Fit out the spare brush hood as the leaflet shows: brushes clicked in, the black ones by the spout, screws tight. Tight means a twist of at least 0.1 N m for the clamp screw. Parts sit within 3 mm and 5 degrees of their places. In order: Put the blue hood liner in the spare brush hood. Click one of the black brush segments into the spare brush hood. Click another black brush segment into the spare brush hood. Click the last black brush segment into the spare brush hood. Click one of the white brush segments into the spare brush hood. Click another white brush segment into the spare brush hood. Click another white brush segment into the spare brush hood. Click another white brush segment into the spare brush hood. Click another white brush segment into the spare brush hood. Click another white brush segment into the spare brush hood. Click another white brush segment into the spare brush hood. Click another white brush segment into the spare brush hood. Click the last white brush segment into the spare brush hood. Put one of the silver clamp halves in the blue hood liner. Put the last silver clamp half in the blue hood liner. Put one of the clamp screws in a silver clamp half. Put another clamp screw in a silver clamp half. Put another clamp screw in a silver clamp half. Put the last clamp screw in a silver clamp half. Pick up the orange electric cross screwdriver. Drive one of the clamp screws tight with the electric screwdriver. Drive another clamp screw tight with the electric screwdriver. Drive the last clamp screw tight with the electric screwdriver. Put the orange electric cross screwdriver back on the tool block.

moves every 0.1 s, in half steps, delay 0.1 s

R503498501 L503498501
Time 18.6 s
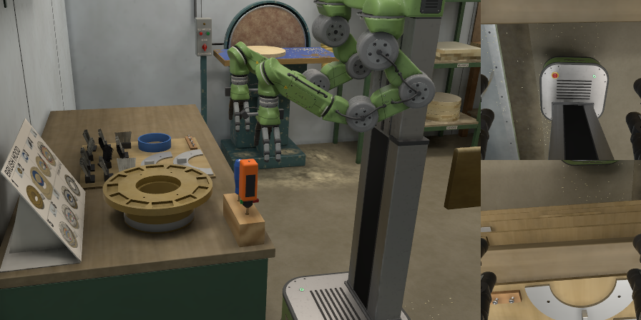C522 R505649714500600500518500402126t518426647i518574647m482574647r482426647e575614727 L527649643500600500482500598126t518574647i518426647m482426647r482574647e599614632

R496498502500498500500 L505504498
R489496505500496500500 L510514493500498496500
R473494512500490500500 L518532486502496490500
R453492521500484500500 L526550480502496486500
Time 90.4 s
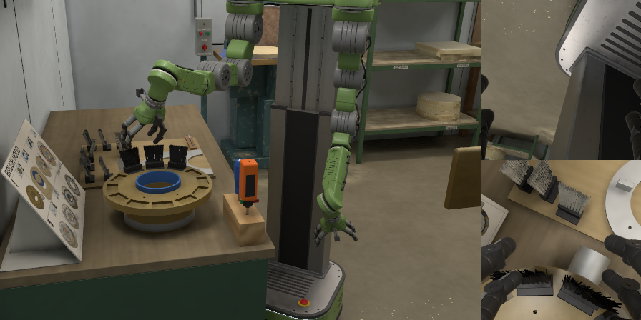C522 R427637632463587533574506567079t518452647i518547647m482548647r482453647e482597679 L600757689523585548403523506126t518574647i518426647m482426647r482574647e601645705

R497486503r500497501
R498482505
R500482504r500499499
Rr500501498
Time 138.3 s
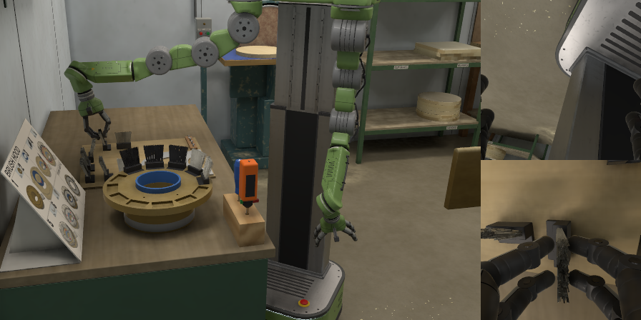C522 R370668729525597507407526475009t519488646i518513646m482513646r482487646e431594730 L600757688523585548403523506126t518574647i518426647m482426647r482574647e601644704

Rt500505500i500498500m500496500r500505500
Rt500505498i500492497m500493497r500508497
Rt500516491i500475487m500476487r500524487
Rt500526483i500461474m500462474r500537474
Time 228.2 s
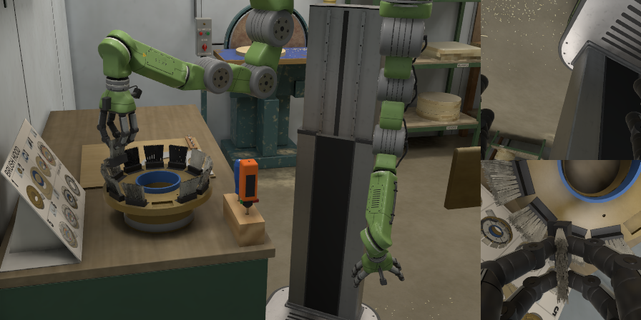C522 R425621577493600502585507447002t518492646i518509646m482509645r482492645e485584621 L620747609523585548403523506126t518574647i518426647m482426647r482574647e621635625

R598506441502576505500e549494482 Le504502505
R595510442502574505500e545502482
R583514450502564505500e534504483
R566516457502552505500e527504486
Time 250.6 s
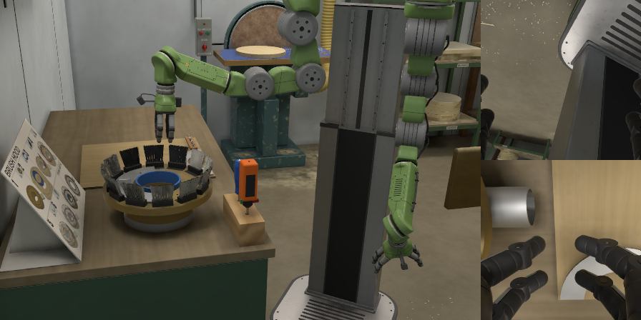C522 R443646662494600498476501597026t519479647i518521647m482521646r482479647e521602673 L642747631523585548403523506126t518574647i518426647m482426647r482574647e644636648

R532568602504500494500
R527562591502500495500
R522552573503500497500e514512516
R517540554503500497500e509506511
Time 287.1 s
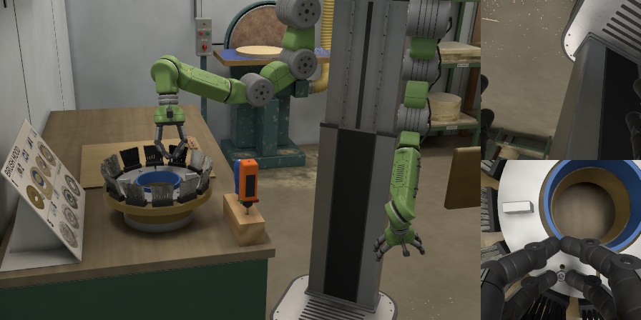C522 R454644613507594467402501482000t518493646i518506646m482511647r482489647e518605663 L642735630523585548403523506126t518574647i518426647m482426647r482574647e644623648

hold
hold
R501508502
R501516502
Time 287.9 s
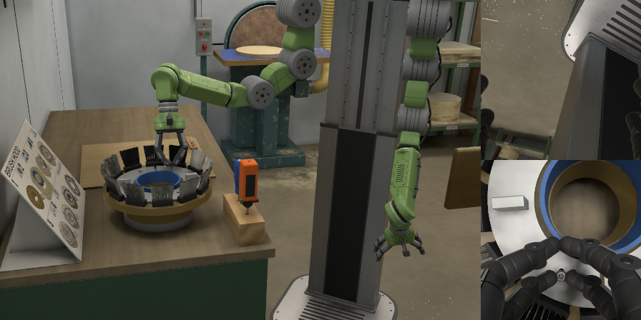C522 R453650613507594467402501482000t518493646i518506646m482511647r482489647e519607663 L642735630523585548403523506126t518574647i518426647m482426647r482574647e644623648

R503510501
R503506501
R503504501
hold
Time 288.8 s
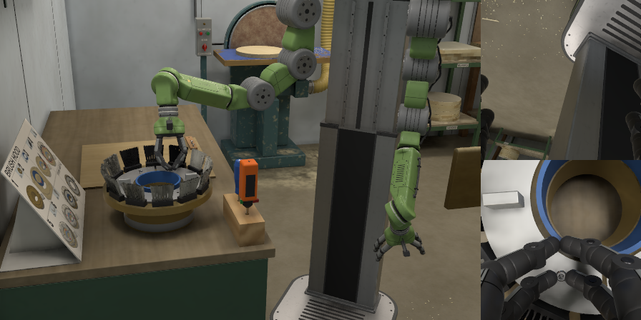C522 R453652613507594467402500482000t518491646i518507646m482512646r482488646e519608663 L642735630523585548403523506126t518574647i518426647m482426647r482574647e644623648

Rm500506500r500494500
Rm500505500r500495500
Rm500504501r500496501
Rm500503501
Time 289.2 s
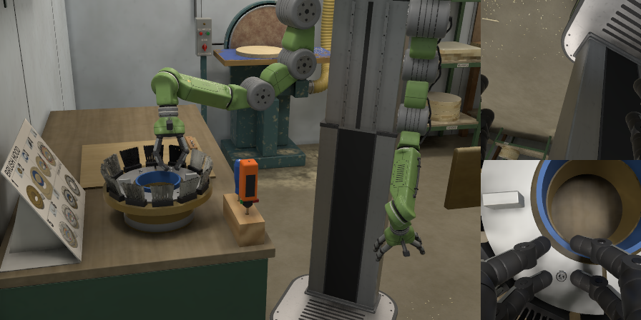C522 R453652613507594467402501482017t518484647i518516647m482517646r482483646e519608663 L642735630523585548403523506126t518574647i518426647m482426647r482574647e644623648

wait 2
R501496502
R501490502
R503474501m500499500r500501500
R503458503
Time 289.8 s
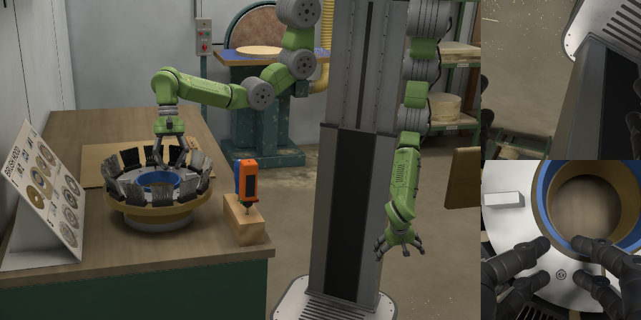C522 R453651613507594467402501482017t518483647i518517647m482519647r482481647e519608663 L642735630523585548403523506126t518574647i518426647m482426647r482574647e644623648

R502444514501496502500
R502436530501492502500
R506440552501488502500m500499500
R506452576503482501500
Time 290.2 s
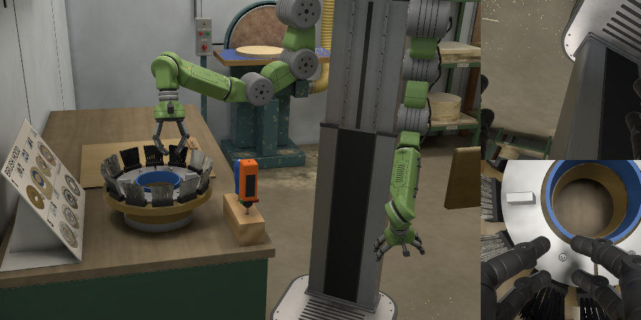C522 R453639617506594467402499478017t518483647i518517647m482518647r482482647e518604664 L642735630523585548403523506126t518574647i518426647m482426647r482574647e644623648

R508474602504474500500
R509494619504470500500
R508510626504468500500
R507520628504468500500e513458534 Le500502500
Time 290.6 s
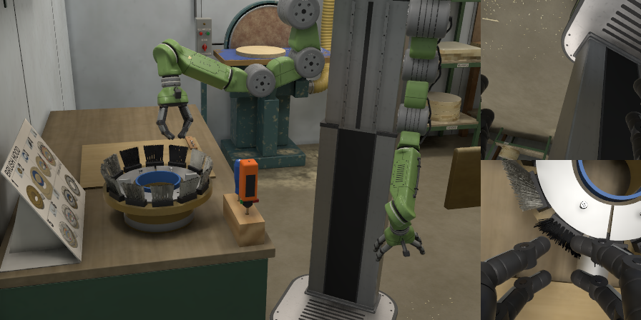C522 R455635639511595471408498461017t518483647i518517647m482517647r482482647e520598670 L642735630523585548403523506126t518574647i518426647m482426647r482574647e644623648

R510528629506468499500e510458533 Le500504500
R511530629504466500500e502472530 Le500504500
R510532629504466498500
R508532630504468498500
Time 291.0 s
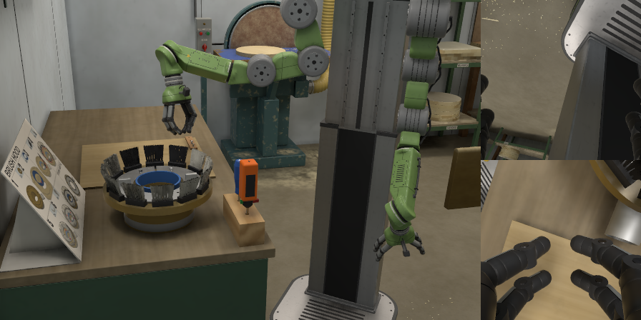C522 R457641666517595475420499440017t518483647i518517647m482517647r482482647e523591677 L642735630523585548403523506126t518574647i518426647m482426647r482574647e644624648

R508532630504468498500
R510532629504466498500
R510534629502466499500
R509536628502468499500
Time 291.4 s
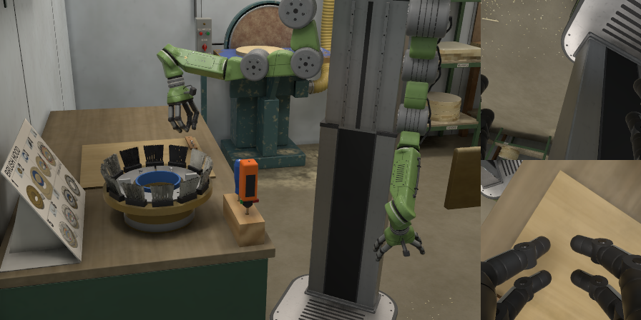C522 R458648693523595481436500423017t518483647i518517647m482517647r482482647e519588684 L642735630523585548403523506126t518574647i518426647m482426647r482574647e644624648

R511538627501468497500
R511540627501468497500
R508544621501470497500
R509548612501472497500e466514552
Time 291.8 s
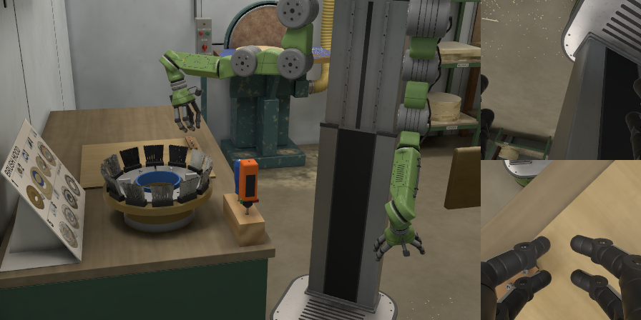C522 R460656720529595486455500410017t518483647i518517647m482517647r482482647e512587694 L642735631523585548403523506126t518574647i518426647m482426647r482574647e644624648

R508544595501476497500e472518545 Le498498496
R507538576502480499500
R505526550501486502500
R506522528501492502500
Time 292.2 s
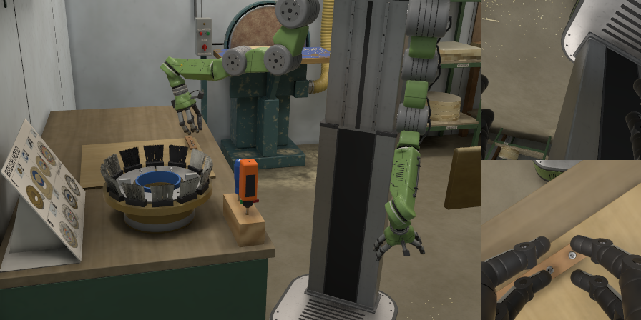C522 R461665739533594489470500405017t518483647i518517647m482517647r482482647e505589705 L642735631523585548403523506126t518574647i518426647m482426647r482574647e644623648

R504508514503496501500
hold
hold
hold
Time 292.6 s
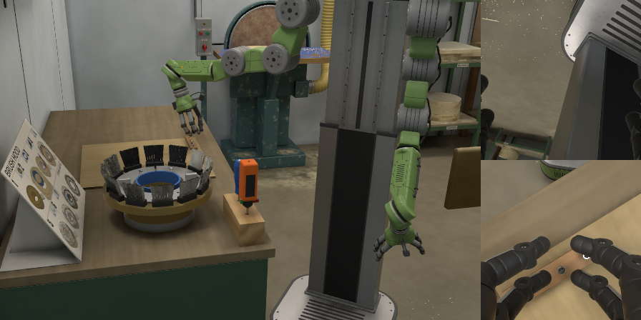C522 R462667741533594491473500404017t518483647i518517647m482517647r482482647e504590707 L642735631523585548403523506126t518574647i518426647m482426647r482574647e644623648

R500502500
R500508500
R500518500
R500528500
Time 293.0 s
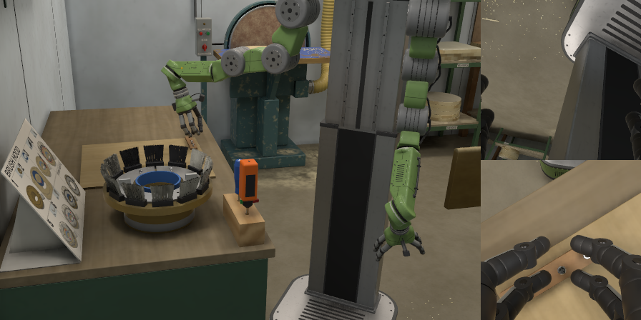C522 R461669741533594491473500404017t518483647i518517647m482517647r482482647e504590707 L642735631523585548403523506126t518574647i518426647m482426647r482574647e644623648

R500530500
R502528499
R502518499
R502512499
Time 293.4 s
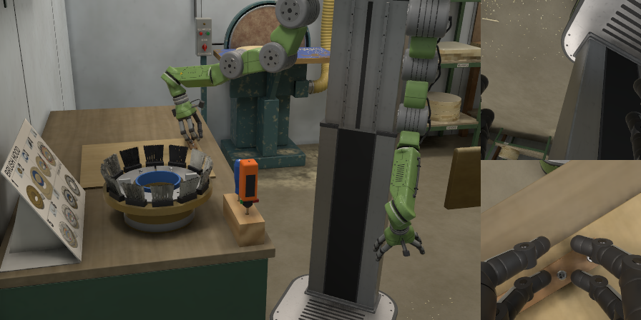C522 R461675742534594491473500404017t518483647i518517647m482517647r482482647e502592708 L642735631523585548403523506126t518574647i518426647m482426647r482574647e644623648

hold
hold
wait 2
R501500497
hold
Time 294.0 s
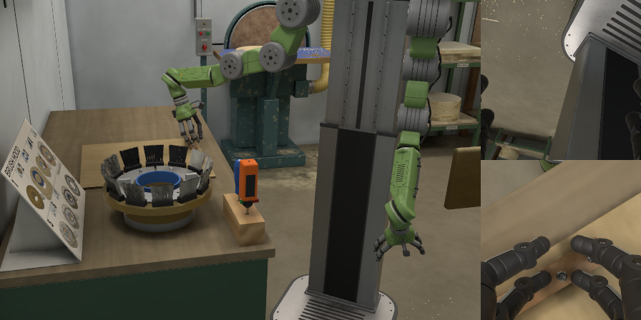C522 R461676741533594491473500404017t518483647i518517647m482516647r482483647e502593708 L642735631523585548403523506126t518574647i518426647m482426647r482574647e644623648

Rm500501500r500501500
hold
R504500498
hold
Rt500503500i500497500m500498500r500503500
Rt500506500i500495500m500496500r500505500
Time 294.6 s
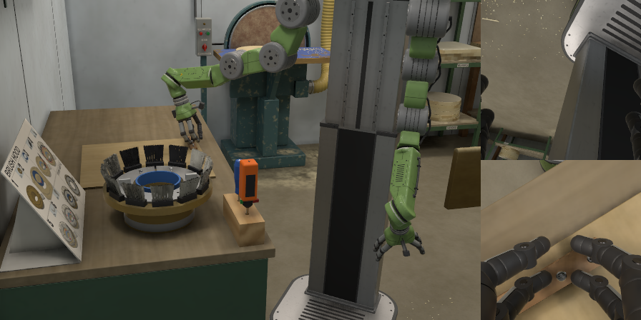C522 R461676742533594491473501404017t518483647i518517647m482517646r482483647e502593708 L642735631523585548403523506126t518574647i518426647m482426647r482574647e644623648

Ri500495500m500495500r500505500
Rt500506500i500495500m500495500r500505500
Rt500506500i500495500m500495500r500505500
Rt500506500i500495500m500495500r500505500
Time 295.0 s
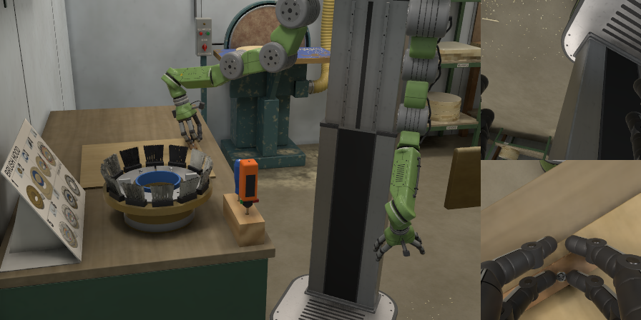C522 R461676741533594491473501404005t518490647i518511647m482513647r482487647e502593707 L642735631523585548403523506126t518574647i518426647m482426647r482574647e644623648

Ri500494500m500500499r500501500
Rt500501499i500498499m500497499r500503499
Rt500503498i500495497m500494497r500507497
hold
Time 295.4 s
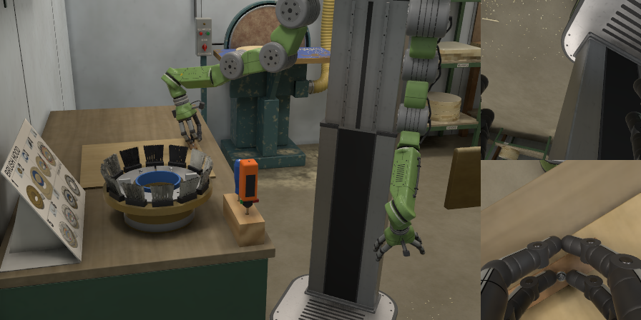C522 R461675742533594491473501404000t518494647i518508647m482512647r482488647e502593707 L642735631523585548403523506126t518574647i518426647m482426647r482574647e644623648

Rt500504498i500495498m500493498r500508497
Rr500507498
hold
hold
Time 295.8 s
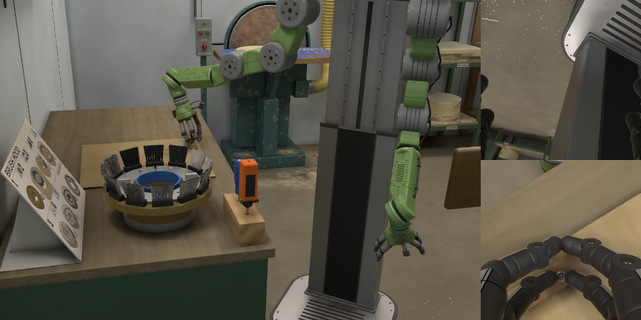C522 R461676742533594491473501404000t518495646i518507646m482511647r482488647e502593707 L642735631523585548403523506126t518574647i518426647m482426647r482574647e644623648

R501498497
R501494497
R500484496
R500470489
R498458470499502503500
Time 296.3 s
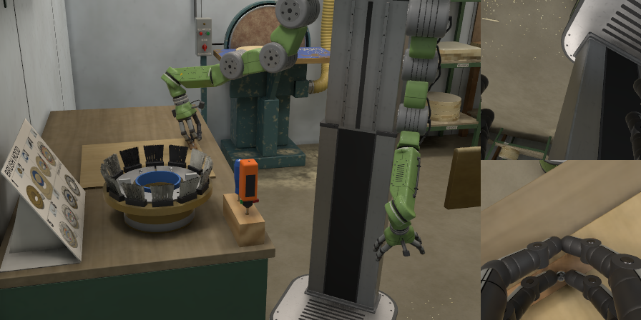C522 R461674741533594491473501404000t518495646i518507646m482511647r482489647e503593707 L642735631523585548403523506126t518574647i518426647m482426647r482574647e644623648

R494450448501506502500t500503499i500496498
R490446423500508500500
R487446403499510498500
R484450387499512498500
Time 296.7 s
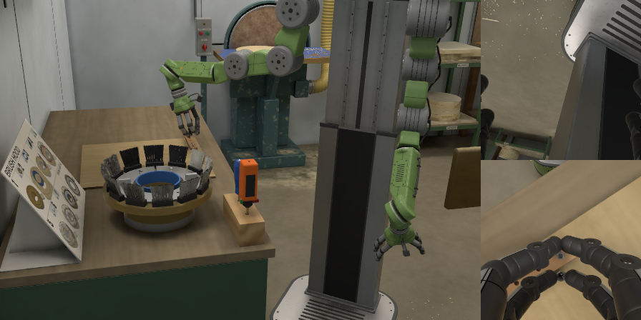C522 R459665731531594491470501405000t518495646i518507646m482511647r482489647e506591701 L642735631523585548403523506126t518574647i518426647m482426647r482574647e644623648

R485454378500512500500
R488456374498512501500
R489456373497514499500t500502499
R491458372497514499500e507478457 Le500502500
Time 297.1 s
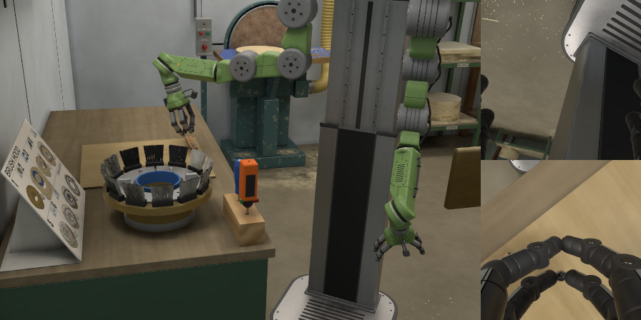C522 R456655706530595489462501408000t518495646i518507646m482511647r482489647e511590690 L642735630523585548403523506126t518574647i518426647m482426647r482574647e644623648

R494460374497514499500e508470459 Le500504500
R496458373497514499500i500497499e506474460 Le500504500
R498458374497512499500e504486461
R500458373498512501500e503494462
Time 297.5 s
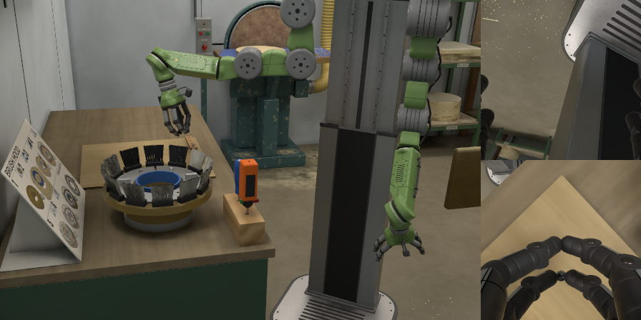C522 R454646679529595486453501412000t518494646i518507646m482511647r482489647e513586681 L642735631523585548403523506126t518574647i518426647m482426647r482574647e644624648

R503458374498514501500
R505458373497514499500
R506460372497514499500e494494461
R508466371497514499500e493494459
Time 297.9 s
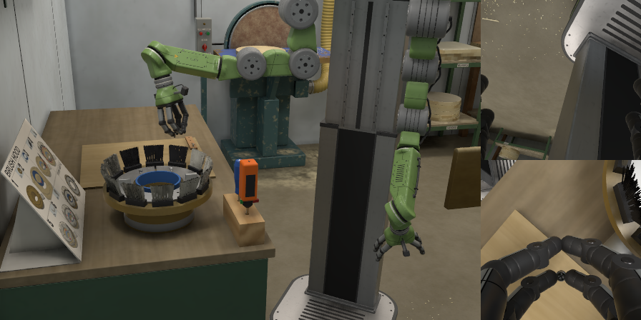C522 R454637653527595483445501417000t518494646i518508646m482511647r482489647e513585672 L642735630523585548403523506126t518574647i518426647m482426647r482574647e644624648

R512474370497514499500e492496458
R514484369497514499500e490506454
R516492370498514501500 Le498494495
R519500371498514501500
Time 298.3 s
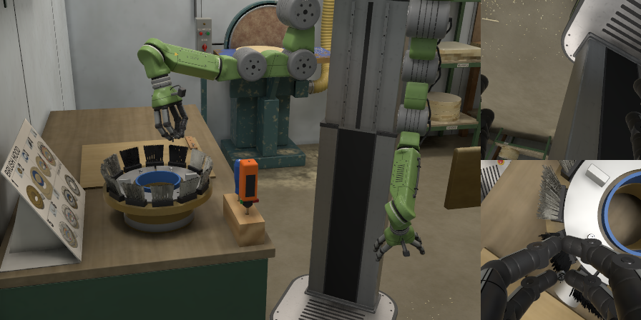C522 R456632625526594480437501422000t518494646i518508646m482511647r482489647e511584663 L642735630523585548403523506126t518574647i518426647m482426647r482574647e645624649

R520504368498514501500
R523512369497514499500
R525512375496514500500
R524522391496512502500
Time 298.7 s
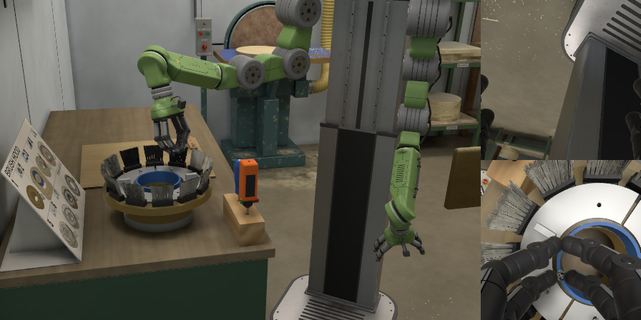C522 R460634597525594479430502429000t518494646i518508646m482511647r482489647e509588651 L642735630523585548403523506126t518574647i518426647m482426647r482574647e644623648

R521530410496510502500
R516536434496508502500
R512536458496506502500
R506532480t500503499
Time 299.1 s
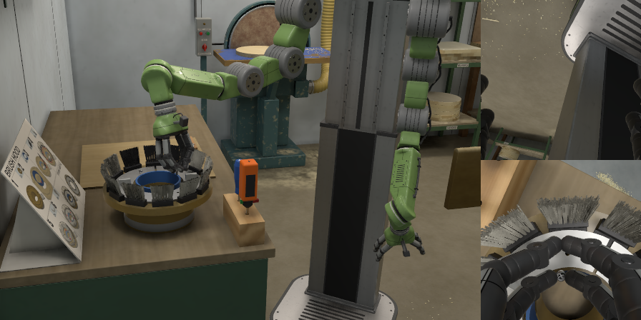C522 R464640578523594476425502434000t518494646i518508646m482511647r482489647e508592642 L642735630523585548403523506126t518574647i518426647m482426647r482574647e644623648

R502522495i500496499
R502510499
Ri500496498
hold
